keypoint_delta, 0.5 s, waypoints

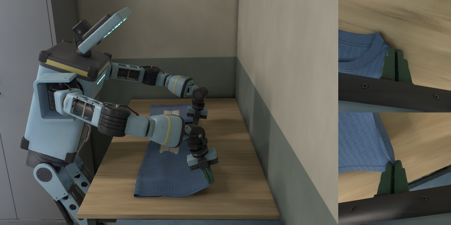R 140 747 1265, 32 95 0, 95 -32 -6, 3. L 119 803 1925, -17 99 0, 98 17 -5, 2. Base. Camera 831, -1 34 94, 100 3 0

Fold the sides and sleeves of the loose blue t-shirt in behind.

R523540498526491499516491499 L501501500496500500505501500 B500500500
